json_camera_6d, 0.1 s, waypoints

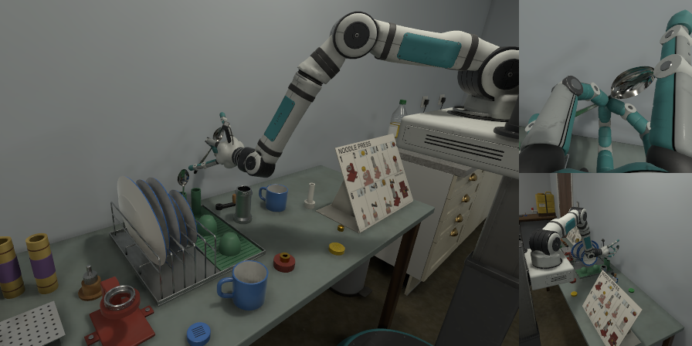R -161 -95 1061, -65 -29 70, 58 40 70, 2, tips 0 -8 133, 104 -34 137, 6 7 133, -6 7 133, -104 -34 136. Base. Camera 552, 6 -93 -37
{"arm": {"position": [-0.161, -0.095, 1.061], "rotation": [0.485, -0.869, 0.095, 0.585, 0.404, 0.704], "gripper": 0.002, "thumb": [0.000, -0.008, 0.133], "index": [0.104, -0.034, 0.137], "middle": [0.006, 0.007, 0.133], "ring": [-0.006, 0.007, 0.133], "little": [-0.104, -0.034, 0.136]}, "base": [0.000, 0.000, 0.000]}

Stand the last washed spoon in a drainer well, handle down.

{"arm": {"position": [-0.181, -0.092, 1.035], "rotation": [0.292, -0.952, -0.095, 0.559, 0.089, 0.825], "gripper": 0.000, "thumb": [0.000, -0.005, 0.131], "index": [0.107, -0.035, 0.134], "middle": [0.003, 0.005, 0.130], "ring": [-0.004, 0.004, 0.130], "little": [-0.104, -0.034, 0.136]}, "base": [0.000, 0.001, 0.000]}
